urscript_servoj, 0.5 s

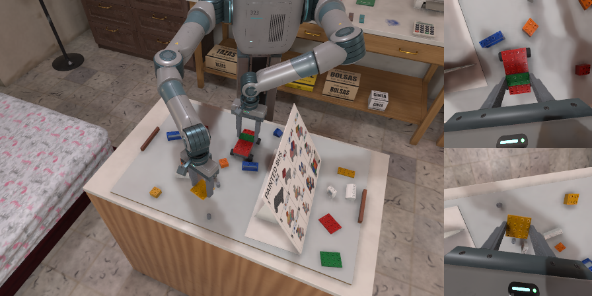R joints 88 23 -95 49 -88 84 65, 797 -267 943, 0 0 -100, -64 -77 0, 63. L joints 101 1 -113 95 -81 67 67, 535 -94 933, 1 0 -100, -39 -92 0, 63. Torso joints 737. Base. Camera 1431 -173 1876, -66 -2 -75, -1 100 -2
servoj([1.5352, 0.4083, -1.6546, 0.8482, -1.5314, 1.4737, 1.1311]) # right
rq_move(130) # right
servoj([1.7547, 0.0230, -1.9636, 1.6552, -1.4189, 1.1731, 1.1682]) # left
rq_move(130) # left
set_torso([0.737])
set_base([0.000, 0.000, 0.0000])

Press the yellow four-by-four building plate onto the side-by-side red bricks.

servoj([1.5373, 0.4130, -1.6546, 0.8587, -1.5318, 1.4743, 1.1369]) # right
rq_move(150) # right
servoj([1.7538, 0.0280, -1.9600, 1.6613, -1.4155, 1.1716, 1.1682]) # left
rq_move(110) # left
set_base([0.000, 0.000, -0.0003])
